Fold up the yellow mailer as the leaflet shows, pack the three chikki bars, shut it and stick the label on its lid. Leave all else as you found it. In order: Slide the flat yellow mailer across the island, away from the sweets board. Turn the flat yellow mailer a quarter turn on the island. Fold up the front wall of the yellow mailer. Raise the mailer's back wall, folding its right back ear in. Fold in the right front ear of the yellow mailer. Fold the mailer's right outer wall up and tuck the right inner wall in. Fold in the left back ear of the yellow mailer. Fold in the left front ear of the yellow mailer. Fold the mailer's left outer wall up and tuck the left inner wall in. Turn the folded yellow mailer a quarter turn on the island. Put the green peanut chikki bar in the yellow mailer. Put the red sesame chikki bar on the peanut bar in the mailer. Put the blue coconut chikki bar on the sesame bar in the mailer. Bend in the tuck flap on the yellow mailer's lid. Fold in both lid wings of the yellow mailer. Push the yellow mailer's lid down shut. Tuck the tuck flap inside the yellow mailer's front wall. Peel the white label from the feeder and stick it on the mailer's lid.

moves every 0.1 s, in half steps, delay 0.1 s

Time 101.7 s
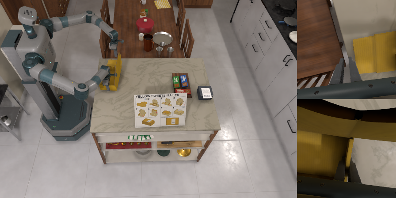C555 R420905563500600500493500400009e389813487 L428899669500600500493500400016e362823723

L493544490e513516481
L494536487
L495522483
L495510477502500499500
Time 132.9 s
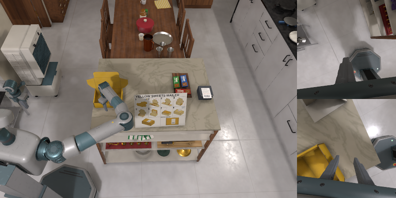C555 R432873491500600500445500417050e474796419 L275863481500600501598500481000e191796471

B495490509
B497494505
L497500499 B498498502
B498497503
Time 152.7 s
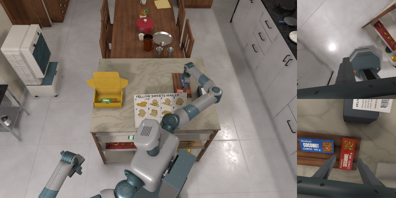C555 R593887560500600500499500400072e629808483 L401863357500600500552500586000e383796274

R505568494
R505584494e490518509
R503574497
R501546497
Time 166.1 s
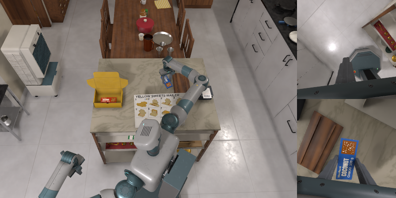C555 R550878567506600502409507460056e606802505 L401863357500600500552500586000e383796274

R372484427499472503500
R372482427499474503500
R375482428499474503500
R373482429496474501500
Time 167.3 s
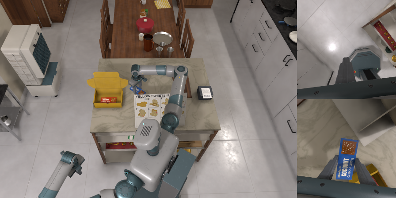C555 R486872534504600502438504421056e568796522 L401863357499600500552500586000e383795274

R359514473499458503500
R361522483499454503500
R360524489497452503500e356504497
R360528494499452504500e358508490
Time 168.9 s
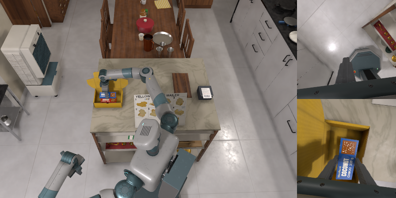C555 R424883529500600500504500400056e508801519 L401863357500600500552500586000e383795274

R500564500
R502552499
R502540499
R504524499
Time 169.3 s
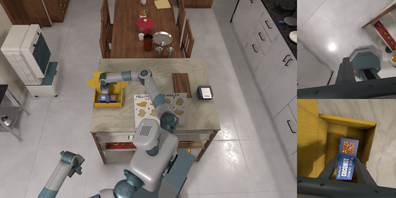C555 R424894529500600500504500400056e506806518 L401863357500600500552500586000e383795274

R502510499502500499516
hold
hold
hold
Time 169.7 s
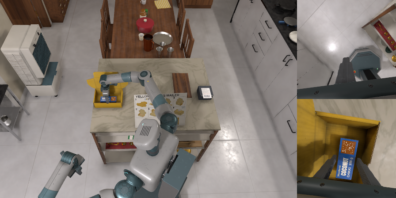C555 R424897529500600500504500400072e506808517 L401863357500600500552500586000e383795274

R503492497
R503456497
R504414492500498500500
R500388473500492500500
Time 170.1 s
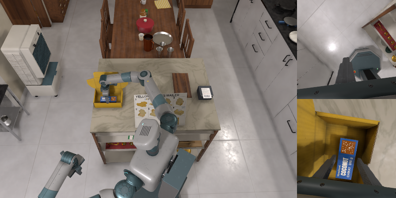C555 R424896529500600500504500400072e506807517 L401863357500600500552500586000e383795274

R498386446500484500478e503440501 Le499504503
R491402419498476501500
R487416399500470500500
R486428389499468498500
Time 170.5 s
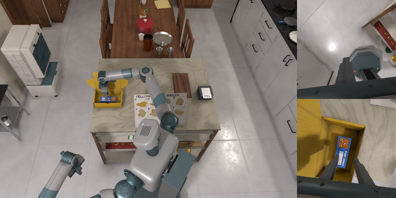C555 R423879522500600501511501401050e508798518 L401863357500600500552500586000e383795274

R484430383499466498500
R484432383497466499500
R484432383498466501500
R484434383498466501500
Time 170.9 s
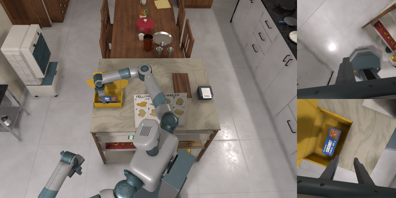C555 R420867504500600501530501404050e504792517 L401863357500600500552500586000e383795274

R484434383500466500500e452462473
R486434383499466498500e446460469
R486436389499468498500e447458466
R491454419499478498500e461474475
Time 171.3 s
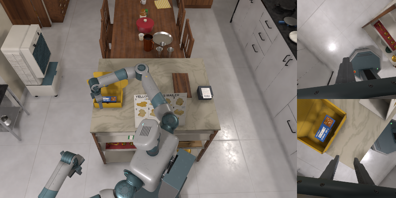C555 R417856485500600501548501412050e497785513 L401863357500600500552500586000e383795274

hold
R502490485498496501500
hold
hold
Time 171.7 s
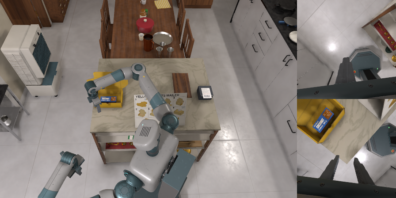C555 R415850474500600501556501417050e493782510 L400863357500600500552500586000e383795274

hold
hold
hold
B502503495
B506508486
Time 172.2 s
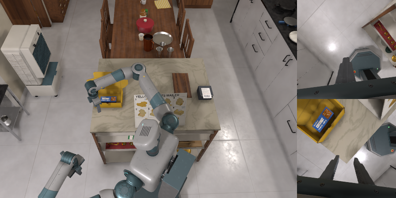C555 R415850474500600500556500417050e493782510 L401863357500600500552500586000e383795274

B510514477
B515519468
B519524459
B523528450
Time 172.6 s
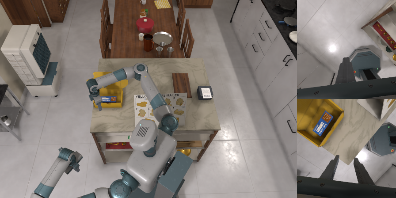C555 R417850479500600500551500414050e497782510 L395863363499600500557500582000e371795282

B526532443
B529536436
B532539431
B535541426
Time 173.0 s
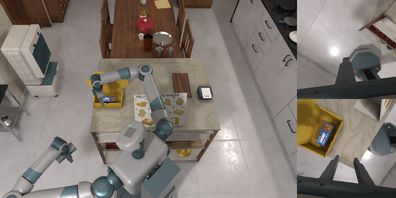C555 R423850491500600500535500406050e506782507 L381863380500600500570500571000e344795304

B536543423
B537544421
B538544420
B538544419
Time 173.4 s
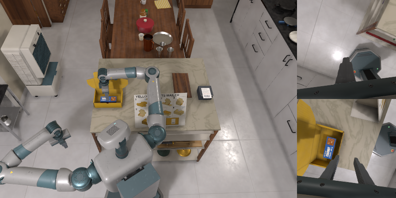C555 R431850503500600500516500401050e518782501 L368863403500600500583500556000e313795341

B537544421
B535543424
B534540427
B532537432
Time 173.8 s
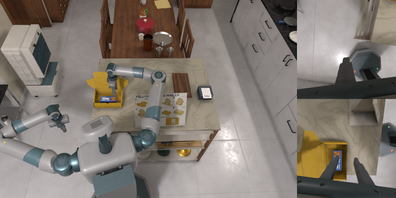C555 R446851516500600500489500401050e529782493 L359863437500600500595500531000e291795386

B528535438
B525531445
B522527453
B517522461
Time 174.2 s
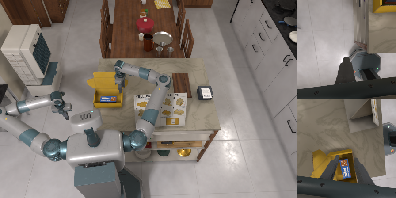C555 R459851523500600500470500405050e536782484 L358863462500600500599500512000e282795425

B513517470
B509512479
B505506489
hold
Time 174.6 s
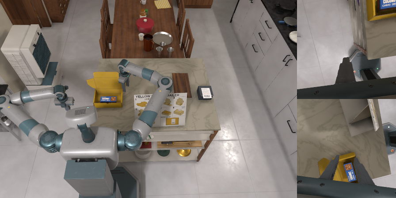C555 R466850525500600500461500408050e539782479 L360863474500600500600500503000e280795444

hold
hold
hold
R500500500
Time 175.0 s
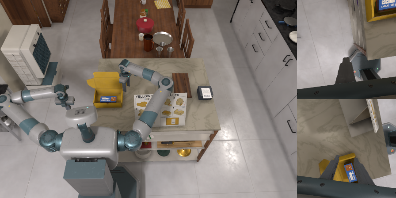C555 R467850525500600500460500408050e539782479 L360863475500600501600500502000e280795445

hold
hold
hold
R480464509500490500500 L512482538501508497500
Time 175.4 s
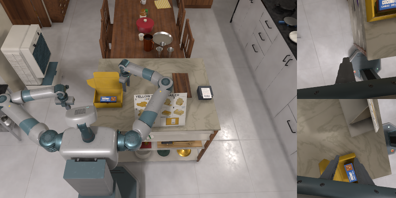C555 R467851525500600500460500408050e539782479 L360863475500600500600500502000e280795445

R456430520498482501500 L521464579501516496540
R434402529498474501500 L527452613502522493540
R429398533498472501500 L528448621501524491540
R425400540498468501500 L528448623501524491533
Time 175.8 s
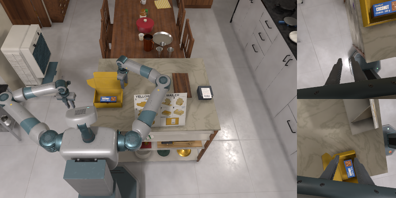C555 R461842528500600499468499405050e532778482 L363859485502600500600498495041e284794450

R423410549498468501500 L530446623501524491500e551480555
R420432565498468501500 L533450624501524491500e558480559
R420456580500468500500 L533456626503524491500
R424482591500470500500 L533466626504524492500
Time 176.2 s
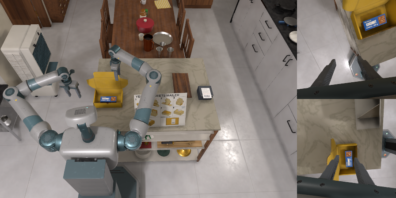C555 R448827537500600497486497401050e515771486 L367851506507600499598493482074e292791459

R431500593500472500500 L530474621504524492500
R451508570500480500500 L524482589
R475506539 L513490548503510497500
hold
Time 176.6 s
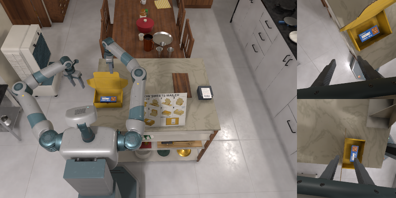C555 R436825552500600495502495400050e491772490 L372846526512599498594488469074e303790468

hold
hold
hold
hold
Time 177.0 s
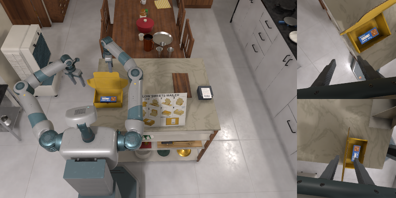C555 R435825554500600496503496400050e488773490 L373845528512599499594488467074e304790469

R501500497 L502500499
R505500494 L504498499
hold
hold
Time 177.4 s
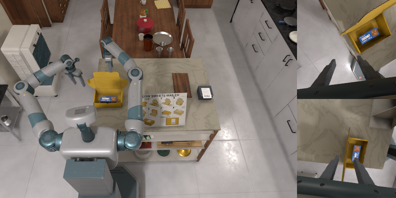C555 R435826554500600496503496400050e488773490 L373846528512599499594488467074e304790469

hold
hold
R501530497 L515496520501508496500
R501560496500498500480 L526494544500516494500
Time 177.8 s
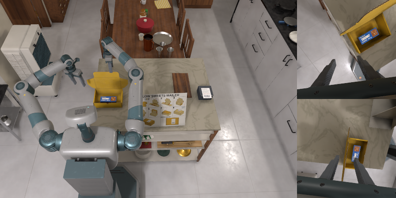C555 R435826554500600497503497400050e489773490 L373846528512599499594488467074e304790469

R503578497 L530498568500520494500
R504572499503498501460 L524504585501516496500e568504544
R503548497503500501470 L516510591503512495500e573506546
R500522494 L511510587503508497500e575506544
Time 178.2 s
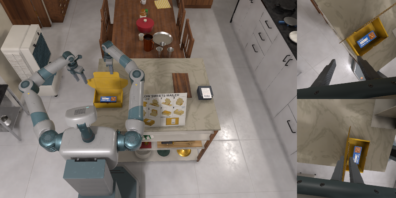C555 R435837554500600497504497400003e491778492 L377846538516599497590484458074e312791475

R500522494513500500500 L505508563503506497500e556506531
R501526496525500500500
R501528496538498501500
R502528493543498503500
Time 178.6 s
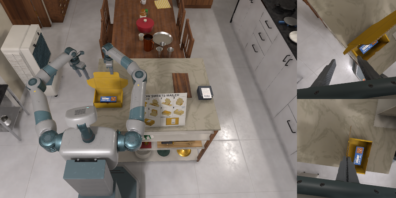C555 R435837553500600504504504400002e496778491 L378847549518598497587483455074e321791480

R502528493543498503500
R502528493541500504500e562500489
R501528496540500502500
R501528496540498502500
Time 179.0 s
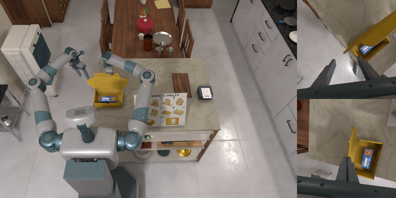C555 R435838553499596527504527404002e509776489 L378847550518598498587483454074e321791480

R503528495539498503500
R502528493539498503500
R502528493539498503500
R503528495539498503500
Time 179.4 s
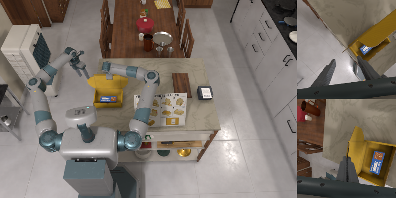C555 R435840553498584554503554416002e516776487 L378847550518598498587483454074e321791480

R503528495539500503500
R503528495536500501500
R502526493532498502500
R501522491526498502500e497532505
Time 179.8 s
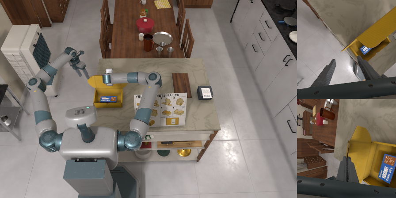C555 R435843552497567574503574433002e519780487 L378847550518598498587483454074e321791480

R501520491523498501500
R501518491519500500500
R502516493513500500500
R502510493504500501540
